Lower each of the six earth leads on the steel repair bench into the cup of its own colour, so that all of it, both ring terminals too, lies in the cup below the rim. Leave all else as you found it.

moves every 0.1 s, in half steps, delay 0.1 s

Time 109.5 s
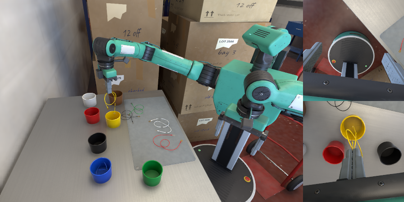C534 R454611428500600501553500415000e498582506 L573607349501600500427500568110e661561318

R522536513
R514538507498506501500
R502542499498518501500
R496536495500552500500e499506498
R496526495500584500500e498498491
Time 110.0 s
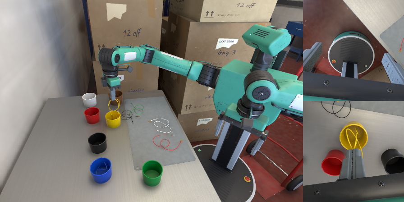C534 R457622430500600500548500412000e498588512 L573607349500600500427500568110e661561318

R497520497500600500500e498498491
R497520497500602500500e499504496
R497522497498602501500e498504494
R500526497498604501500e497506497
R503526500500604500500e499506498
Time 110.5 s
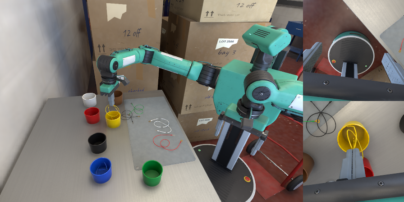C534 R456630429500600500465500406000e498588511 L573607349501600500427500568110e661561318

R503526500499602498500e499506498
R503530500500602500500e499508498
R503534500500602500500e497506497
R503538500498602501500e498508501
R503540500498602501500e498510501
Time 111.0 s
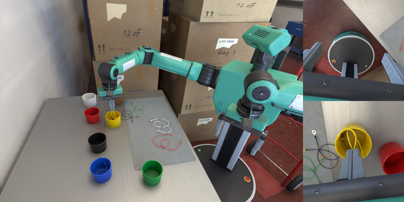C534 R456638429501600500404501473000e498590512 L573607349501600500427500568110e661561318

R503546500500596500500e496514495
R503552500499586498500e496514495
R503552500500568500500
R503548500500546500500
R503536500500526500500
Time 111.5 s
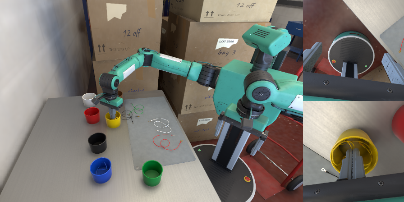C534 R456651429500600500414500551000e497593513 L573607349501600500427500568110e661561318

R503526500498512501514
R503512500
hold
hold
hold
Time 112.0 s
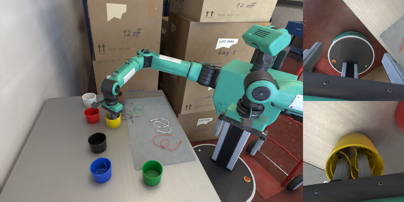C534 R456658429500600500421500562014e497595513 L573607349501600500427500568110e661561318

hold
hold
hold
R503472500
R503444500
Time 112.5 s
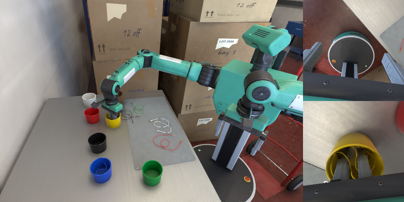C534 R456658429500600500421500561014e497595513 L573607349501600500427500568110e661561318

R503416500
R503406500500500500540e503468492
R503410500500500500540e502466487
R504426502502500499540
R504460502502500499532
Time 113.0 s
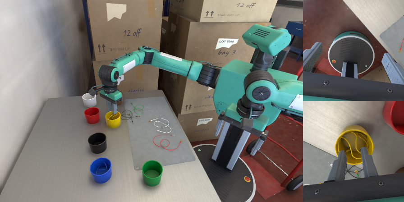C534 R456638429500600499421500561038e498589513 L573607349501600500427500568110e661561318

R503484500
hold
hold
hold
hold
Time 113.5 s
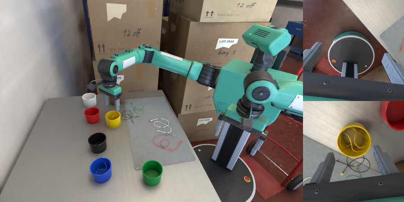C534 R456633429500600500421501561070e498588512 L573607349501600500427500568110e661561317

hold
hold
hold
hold
hold
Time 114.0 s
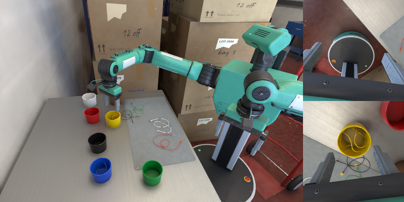C534 R456633429500600500421500561070e498588512 L573607349501600500427500568110e661561318

hold
hold
R503510500500500500460
R506522500500500500460
R506532500500500503460
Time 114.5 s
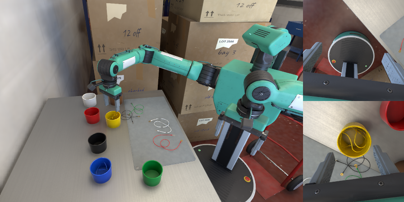C534 R456634429500600500421500561063e498588512 L573607349501600500427500568110e661561318

R506534500500500503460
R507528502500500500477
R506522500
R504528499
R503540500
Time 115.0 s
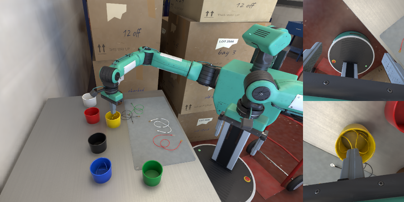C534 R457642429500600500421500561000e498591513 L573607349501600500427500568110e661561318

R503544500e499508498
R503544500
R503534500
R503526500
hold
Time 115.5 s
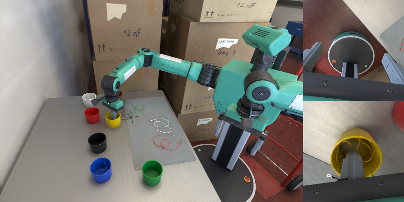C534 R457654429500600500421500561000e497594514 L573607349501600500427500568110e661561318

R503502500
hold
hold
hold
hold
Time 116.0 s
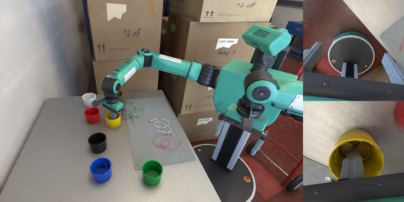C534 R457655429500600500421500561000e497595514 L573607349501600500427500568110e661561318

R503472500
R503444500
R503416500
R504404502501500502540e502466487
R506410500500500500540
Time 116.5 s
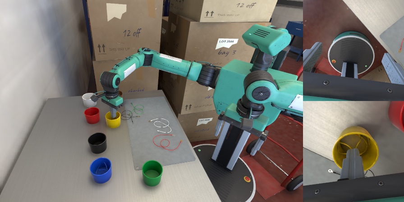C534 R457646429500600500421500561000e498592514 L573607349501600500427500568110e661561318

R503426500500500500540
R501458502500500500540
R503484500
hold
hold
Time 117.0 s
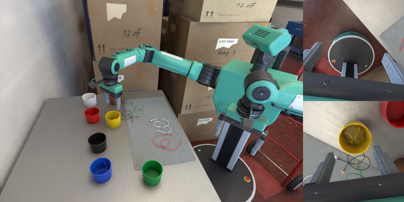C534 R457631429500600500421500561070e498587513 L573607349501600500427500568110e661561318

R517500517500508500500
R534504539500516500500
R552508563500520500500
R565510579500524500500
R572510586500526500500e533532588
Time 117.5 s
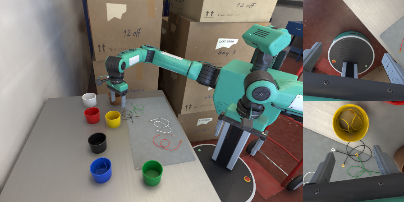C534 R465632439500600500429500570070e500590521 L573607349501600500427500568110e661561318

R573512585500526500500
R572520583502526499500
R569532580502528499500
R559552571502528499500
R550570558500526497500
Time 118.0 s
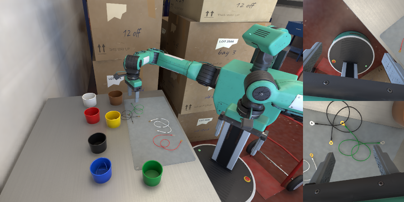C534 R481637459499600500446499584070e511602545 L573607349501600500427500568110e661561317

R533576538500526497500
R518572518502526499500
R508558506500522500500
R504540502500516500500
R504518502
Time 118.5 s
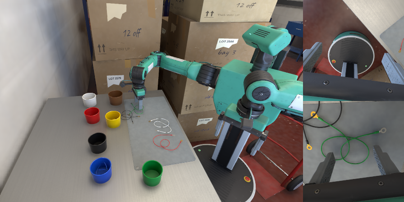C534 R488657467500600500468500595070e519611554 L573607349501600500427500568110e661561317

R503504500
hold
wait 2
R503502500
R501506502
R501510502
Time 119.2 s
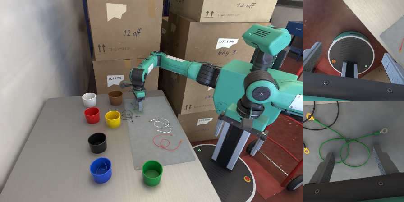C534 R488659468500600500470500595070e519611555 L573607349501600500427500568110e661561317

R501510502
R503510500498500501500
R503498500500500500460
R503498500502500499460
R502498499500500500460
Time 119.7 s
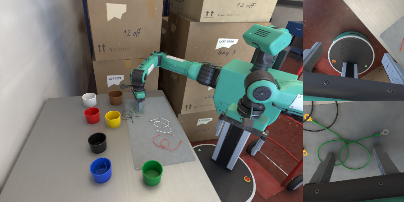C534 R488660468500600500470500595070e519611555 L573607349500600500427500568110e661561317

R503498500500500500460
R503498500500500500470
hold
hold
R503498500
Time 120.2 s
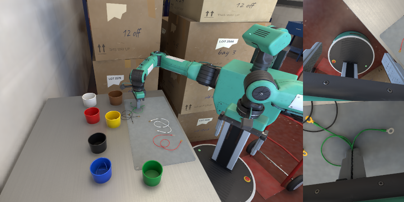C534 R488660468500600500470500595001e519611555 L573607349501600500427500568110e661561317

hold
hold
hold
hold
hold
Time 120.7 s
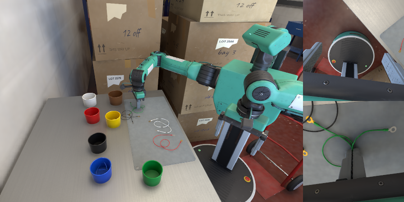C534 R488660468500600500470500595001e519611555 L573607349501600500427500568110e661561317

R503474500
R503446500
R503416500
R504396499
R506386489
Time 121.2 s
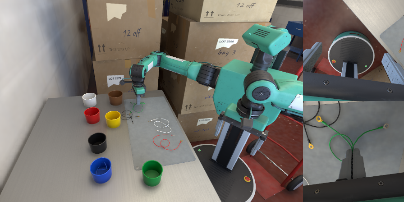C534 R488650468500600500470500595001e518610554 L573607349501600500427500568110e661561317

R509388477
R513398454
R518414432
R521440411e457434426
R523462398e459434416
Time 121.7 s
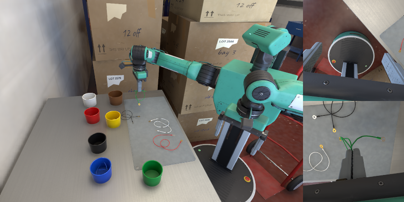C534 R490625461500600500470500595001e510601543 L573607349501600500427500568110e661561317

R525480391e463442411
R527494387e466450405
R527498387498500501500
R527498387
R527498387
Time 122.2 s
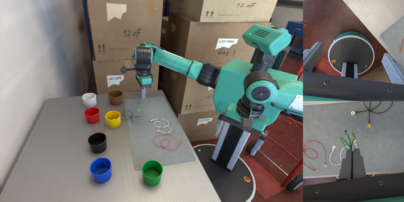C534 R496619430500600501470499595001e501586519 L573607349501600500427500568110e661561318

R525498388
R525498388e492468393
R527498387e498470391
R527498387e504476388
R525498388e508484387
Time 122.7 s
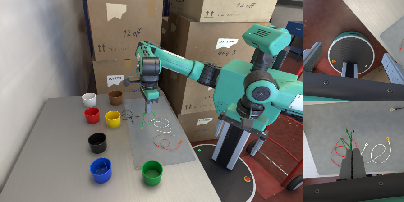C534 R502619400500600501470499595001e498577491 L573607349501600500427500568110e661561318

R524498387e516486386
R525498388
R523498395
R523498404
R519498418
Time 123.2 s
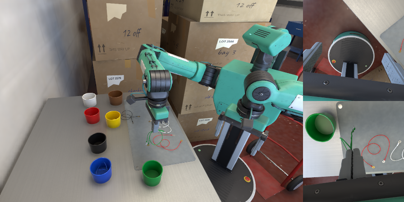C534 R508619370500600501470499595001e502573463 L573607349501600500427500568110e661561318

R514498433
R509498450e524498448
R508498467
R504496483
R502498496498500501500
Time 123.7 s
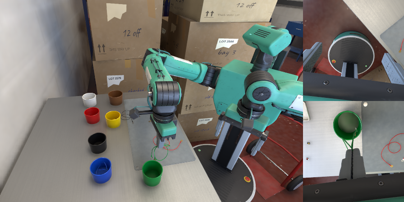C534 R512619354500600501470499595001e508573446 L573607349500600500427500568110e661561318

hold
hold
hold
hold
hold
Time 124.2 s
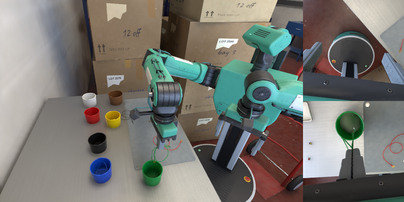C534 R512619353500600500470500595001e509573446 L573607349500600500427500568110e661561318

R501498504
hold
hold
hold
hold
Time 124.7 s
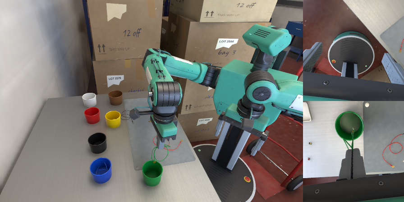C534 R512619353500600500470500595001e508573446 L573607349500600500427500568110e661561318

hold
R505510496
R508524491
R502540490
R495546494
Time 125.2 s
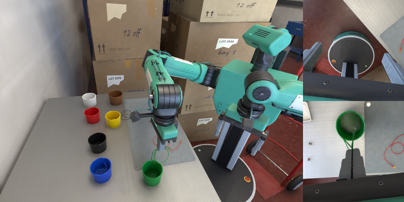C534 R512620352500600500470500595001e508574445 L573607349500600500427500568110e661561318

R485546497
R478538495
R478536495500492500500
R482534494500478500500e499520490
R490528498500446500500e498518491
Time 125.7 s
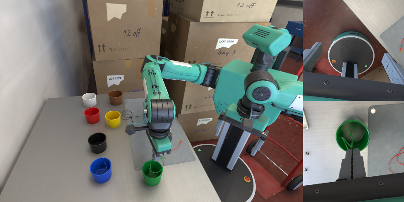C534 R508633350500600500468500595001e507580443 L573607349500600500427500568110e661561318

R498518501500412500500e496520495
R501514502500396500500e496522495
R501516502500392500500e496524495
R503516500500392500500e498520494
R501516502501392502500e498522494
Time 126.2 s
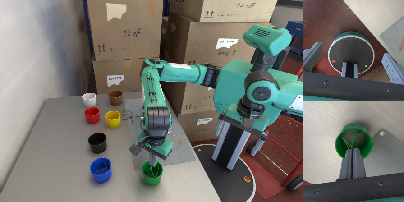C534 R507639350500600500412500547001e505585443 L573607349500600500427500568110e661561318

R501518502501392502500e498524494
R501520502500392500500e498522494
R501522502500392500500e498522494
R501524502501392502500e499522493
R501526502501392502500e499522493
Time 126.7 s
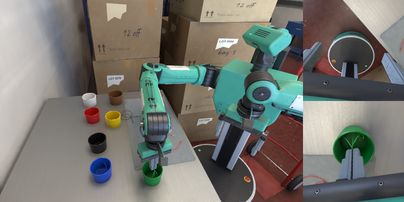C534 R507645350500600500412500452001e504590443 L573607349500600500427500568110e661561318

R503532500500394500500e498528494
R501538502500402500500e498528494
R501542502500416500500
R501536502500444500500
R501526502500474500513
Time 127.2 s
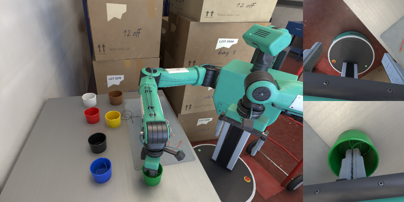C534 R507654350500600500483500401001e503596443 L573607349500600500427500568110e661561318

R503514503500492500500
R501504502498498501500
hold
R501496502500500500500
hold
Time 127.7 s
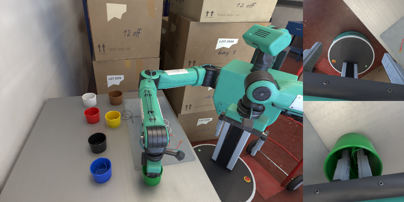C534 R507658350500600500496500400014e503599443 L573607349500600500427500568110e661561318

hold
R501498502
hold
R501494502
R501474502
